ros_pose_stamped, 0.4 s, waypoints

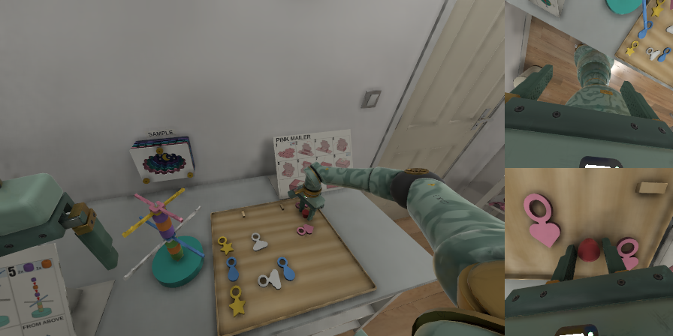R 490 -483 25, 0 0 -100, 100 2 0, 42. L 326 124 398, 0 0 -100, 0 -100 0, 110. Base. Head -27 34. Camera 136 -41 616, 73 -38 -57, -46 -89 0
right_pose: {position: {x: 0.4901, y: -0.4828, z: 0.0255}, orientation: {x: 0.700, y: 0.714, z: -0.001, w: 0.001}}
right_gripper: {position: 0.0417}
left_pose: {position: {x: 0.3255, y: 0.1236, z: 0.3983}, orientation: {x: -1.000, y: 0.000, z: 0.002, w: 0.001}}
left_gripper: {position: 0.1100}
base: {forward: 0.0000, left: 0.0000, turn_left: 0.000}
head: {pan: -0.478, tilt: 0.600}

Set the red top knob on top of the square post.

right_pose: {position: {x: 0.4906, y: -0.4829, z: 0.0254}, orientation: {x: 0.700, y: 0.714, z: 0.000, w: 0.001}}
right_gripper: {position: 0.0267}
left_pose: {position: {x: 0.3256, y: 0.1236, z: 0.3982}, orientation: {x: -1.000, y: 0.000, z: 0.002, w: 0.001}}
base: {forward: 0.0000, left: 0.0002, turn_left: 0.000}
